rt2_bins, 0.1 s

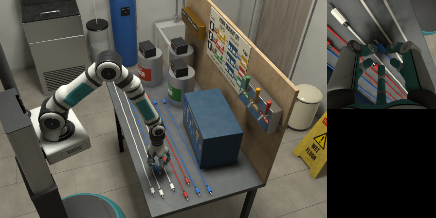R 457 -221 65, -2 -7 -100, 23 97 -7, 41, tips 0 -29 146, 27 -9 146, 17 23 147, -17 23 147, -27 -9 146. Base. Camera -103 -1155 1452, 39 62 -68, 85 -53 0

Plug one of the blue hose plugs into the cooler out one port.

0 128 127 123 129 128 128 189 128 128 128 128 128 128 128 128 128 128 128 128 128 128 128 128 128 128
